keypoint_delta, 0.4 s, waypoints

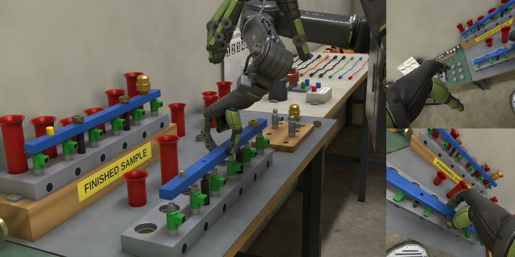R 47 387 1060, -1 100 1, -88 -1 47, 21, tips 15 29 124, 24 65 126, 6 65 126, -10 42 56, -22 42 51. L 88 123 716, 0 100 0, 97 0 -24, 96, tips 15 12 123, 21 -106 124, 4 -106 125, -13 -107 122, -28 -104 102. Base. Camera 519, -1 30 95, 100 4 0

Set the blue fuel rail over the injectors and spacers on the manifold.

R499509501489500504515501491t502522492i498488497m499488495r500500500l500500500 L500500500500500499500500499 B500500500
